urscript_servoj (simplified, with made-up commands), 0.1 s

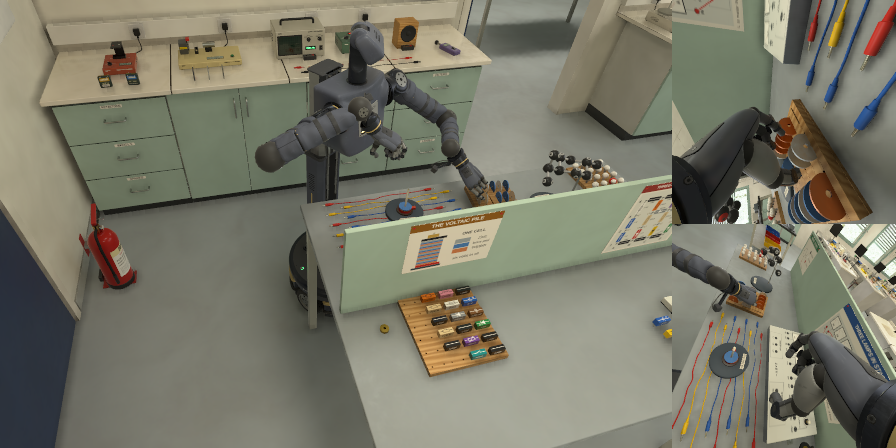R joints 133 76 -93 132 -67 76 -150, 358 -210 349, -6 9 -99, 84 54 0, 40, tips 15 9 116, 15 85 117, 7 43 74, -10 40 66, -22 39 60. L joints 42 41 -57 116 10 -75 5, 574 190 71, 47 51 -72, -74 68 0, 38, tips 15 -10 124, 15 -83 125, 6 -43 74, -10 -40 66, -21 -39 60. Torso joints 712. Base. Camera 1008 -1283 1238, -45 56 -70, 76 65 3
right: servoj([2.3216, 1.3304, -1.6161, 2.2968, -1.1777, 1.3264, -2.6095])
right: rq_move(149)
right: set_thumb([0.015, 0.009, 0.116])
right: set_index([0.015, 0.085, 0.117])
right: set_middle([0.007, 0.043, 0.074])
right: set_ring([-0.010, 0.040, 0.066])
right: set_little([-0.022, 0.039, 0.060])
left: servoj([0.7409, 0.7170, -1.0005, 2.0307, 0.1722, -1.3097, 0.0870])
left: rq_move(154)
left: set_thumb([0.015, -0.010, 0.124])
left: set_index([0.015, -0.083, 0.125])
left: set_middle([0.006, -0.043, 0.074])
left: set_ring([-0.010, -0.040, 0.066])
left: set_little([-0.021, -0.039, 0.060])
set_torso([0.712])
set_base([0.000, 0.000, 0.0000])

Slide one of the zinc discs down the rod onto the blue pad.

right: rq_move(148)
right: set_index([0.015, 0.086, 0.117])
right: set_middle([0.007, 0.043, 0.075])
right: set_little([-0.021, 0.039, 0.059])
left: servoj([0.7200, 0.7138, -1.0091, 2.0124, 0.1469, -1.2844, 0.0969])
left: rq_move(155)
